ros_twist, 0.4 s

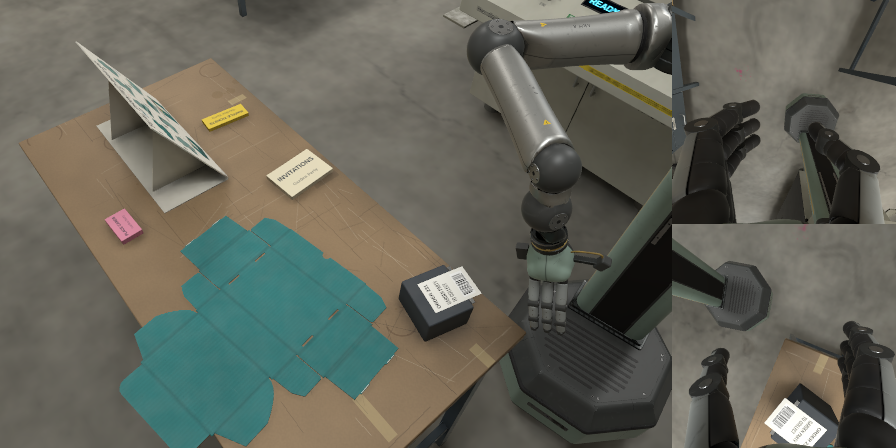R 477 -186 181, -12 34 -93, 96 27 -3, 126, tips 0 -75 145, 23 74 147, 0 74 147, -23 74 147. L 502 314 264, 0 0 -100, 0 -100 0, 56, tips 0 38 145, 23 -36 147, 0 -36 147, -23 -36 147. Base. Camera 1141 -188 1053, -48 -38 -79, -63 77 1

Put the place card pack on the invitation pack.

right_twist: {linear: {x: 0.050, y: 0.024, z: 0.020}, angular: {x: -0.48, y: -0.07, z: -0.20}}
right_gripper: {position: 0.126}
right_thumb: {thumb_x: 0.000, thumb_y: 0.000, thumb_z: 0.000}
right_index: {index_x: 0.000, index_y: 0.000, index_z: 0.000}
right_middle: {middle_x: 0.000, middle_y: 0.000, middle_z: 0.000}
right_ring: {ring_x: 0.000, ring_y: 0.000, ring_z: 0.000}
left_twist: {linear: {x: 0.000, y: 0.001, z: 0.000}, angular: {x: 0.00, y: 0.00, z: 0.00}}
left_gripper: {position: 0.056}
left_thumb: {thumb_x: 0.000, thumb_y: 0.000, thumb_z: 0.000}
left_index: {index_x: 0.000, index_y: 0.000, index_z: 0.000}
left_middle: {middle_x: 0.000, middle_y: 0.000, middle_z: 0.000}
left_ring: {ring_x: 0.000, ring_y: 0.000, ring_z: 0.000}
cmd_vel: {linear: {x: 0.000, y: 0.000}, angular: {z: 0.000}}
